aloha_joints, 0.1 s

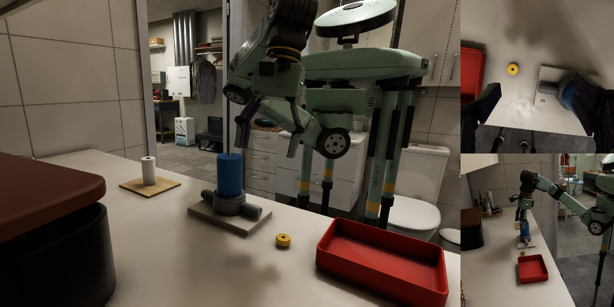R joints 44 118 -66 95 -71 102 40, 712 86 186, 24 -1 -97, 31 -95 8, 85. Torso joints 601. Base. Camera 1092 362 297, -69 -67 -26, -70 72 0
[0.776, 2.064, -1.150, 1.658, -1.231, 1.780, 0.701, 0.71, 0.601, 0.000, 0.000, 0.000]

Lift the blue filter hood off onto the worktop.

[0.891, 2.069, -1.099, 1.714, -1.250, 1.749, 0.791, 0.72, 0.601, 0.000, 0.000, 0.000]
